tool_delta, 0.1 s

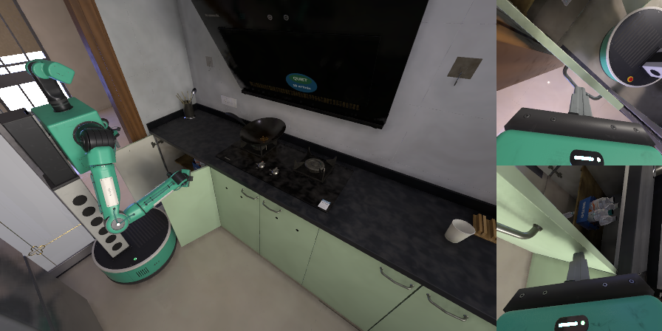R -432 946 1058, 1 65 76, 13 -76 64, 0. L -1108 917 1436, 16 99 -4, -14 -1 -99, 0. Base. Camera 1687, -2 63 78, 100 3 0

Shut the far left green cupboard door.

R522517527486502504500 L512507529500502496500 B500500500
